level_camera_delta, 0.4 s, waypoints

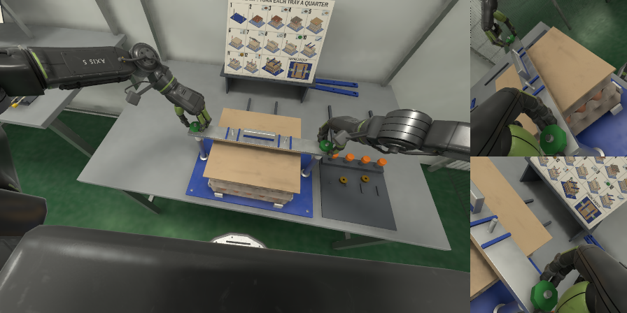R 282 470 317, 0 100 -1, -17 1 99, 34, tips 14 22 124, 24 71 126, 6 72 125, -10 40 66, -21 39 60. L -132 468 394, 0 100 1, -96 0 27, 34, tips 16 -22 125, 24 -71 126, 7 -72 126, -10 -40 66, -21 -39 60. Base. Camera 1413, 0 86 51, 100 0 0

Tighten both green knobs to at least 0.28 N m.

R500499501500594499481t505539485i497480493m499481492r500500496l501500497 L500501501499594500481t502465486i498517494m499517493r500500496l501500497 B500500500
